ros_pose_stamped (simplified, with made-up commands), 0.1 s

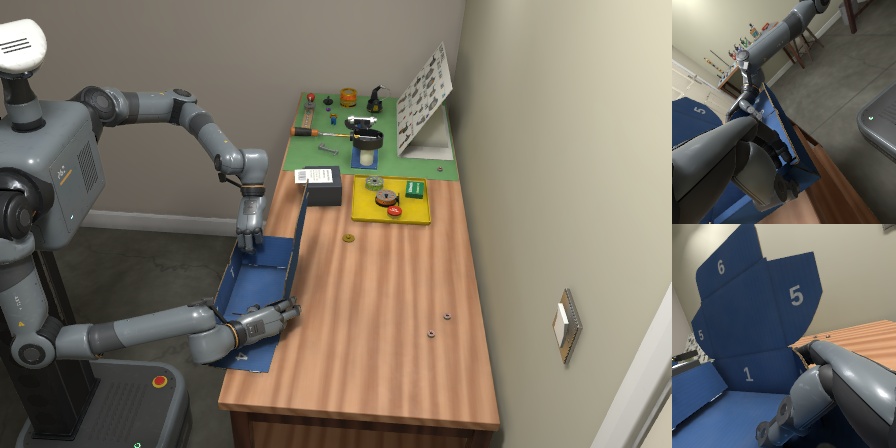R 573 -76 824, 15 86 -48, 96 -1 29, 80, tips 23 -1 122, 28 95 125, 6 95 125, -13 40 66. L 483 117 858, 9 7 -99, 2 100 7, 24, tips 18 -23 123, 25 -63 123, 6 -63 121, -13 -42 59. Base. Camera 749 -1129 1893, -3 80 -61, 100 5 3
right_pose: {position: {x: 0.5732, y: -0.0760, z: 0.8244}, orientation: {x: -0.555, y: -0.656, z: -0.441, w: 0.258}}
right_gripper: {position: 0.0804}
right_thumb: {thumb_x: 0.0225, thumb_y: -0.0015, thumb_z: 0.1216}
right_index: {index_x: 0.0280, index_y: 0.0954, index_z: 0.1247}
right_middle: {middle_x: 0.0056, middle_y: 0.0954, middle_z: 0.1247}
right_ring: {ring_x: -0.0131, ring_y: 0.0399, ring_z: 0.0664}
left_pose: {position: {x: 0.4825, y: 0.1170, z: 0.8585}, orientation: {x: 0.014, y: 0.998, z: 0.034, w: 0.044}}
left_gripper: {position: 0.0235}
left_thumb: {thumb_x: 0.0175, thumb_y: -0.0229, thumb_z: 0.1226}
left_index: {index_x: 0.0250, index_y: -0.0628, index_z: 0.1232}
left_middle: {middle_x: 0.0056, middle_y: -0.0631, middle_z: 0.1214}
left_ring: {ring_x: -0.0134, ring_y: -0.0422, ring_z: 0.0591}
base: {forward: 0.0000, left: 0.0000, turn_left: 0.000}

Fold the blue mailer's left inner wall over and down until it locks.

right_pose: {position: {x: 0.5727, y: -0.0763, z: 0.8096}, orientation: {x: -0.550, y: -0.669, z: -0.434, w: 0.247}}
right_gripper: {position: 0.0900}
right_thumb: {thumb_x: 0.0013, thumb_y: -0.0116, thumb_z: 0.1173}
right_index: {index_x: 0.0280, index_y: 0.0947, index_z: 0.1254}
right_middle: {middle_x: 0.0056, middle_y: 0.0955, middle_z: 0.1249}
right_ring: {ring_x: -0.0131, ring_y: 0.0400, ring_z: 0.0671}
left_pose: {position: {x: 0.4853, y: 0.1147, z: 0.8543}, orientation: {x: 0.012, y: 0.999, z: -0.010, w: 0.037}}
left_gripper: {position: 0.0054}
left_thumb: {thumb_x: 0.0186, thumb_y: -0.0463, thumb_z: 0.1157}
left_index: {index_x: 0.0250, index_y: -0.0548, index_z: 0.1212}
left_middle: {middle_x: 0.0056, middle_y: -0.0601, middle_z: 0.1204}
left_ring: {ring_x: -0.0133, ring_y: -0.0423, ring_z: 0.0590}
